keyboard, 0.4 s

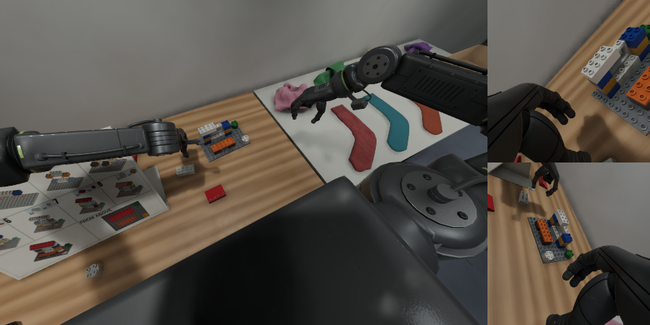R 190 367 377, 0 100 0, -92 0 39, 44, tips 13 11 104, 20 68 105, 5 68 105, -9 34 55, -18 32 50. L -201 462 324, 0 100 0, 31 1 -95, 44, tips 13 -11 105, 20 -68 106, 5 -68 106, -8 -34 56, -18 -33 50. Base. Camera 559, 0 86 50, 100 0 0

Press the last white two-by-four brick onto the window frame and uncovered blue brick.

R> x1 L> a9 f32 s20 e4 x1
